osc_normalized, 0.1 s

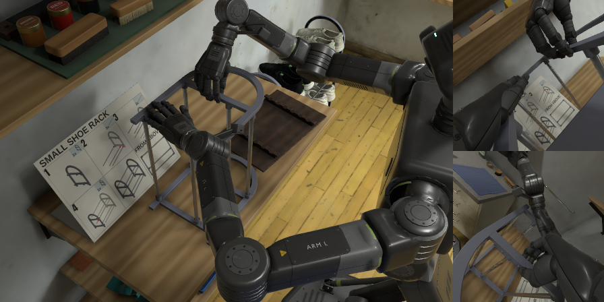R 539 -82 383, 2 3 -100, 7 100 3, 13, tips 18 31 124, 25 59 126, 5 57 126, -12 55 121, -27 54 110. L 597 58 323, 39 -25 -88, -75 47 -47, 31, tips 56 -103 74, 27 -144 96, 4 -154 101, -18 -145 97, -40 -121 88. Base. Camera 153 788 1170, 26 -63 -73, -93 -38 0

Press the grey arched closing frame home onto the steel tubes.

[-0.012, -0.001, -0.026, -0.005, 0.012, 0.012, 1.00, 0.000, -0.079, 0.028, 0.014, 0.044, 0.016, 0.000, 0.025, 0.010, 0.000, 0.013, 0.003, 0.000, 0.000, 0.000, -0.003, -0.001, 0.026, 0.000, 0.000, 0.000, 0.41, 0.000, 0.000, 0.000, 0.000, 0.000, 0.000, 0.001, 0.004, 0.006, 0.000, 0.000, 0.000, 0.000, 0.000, 0.000, 0.000, 0.000, 0.000]
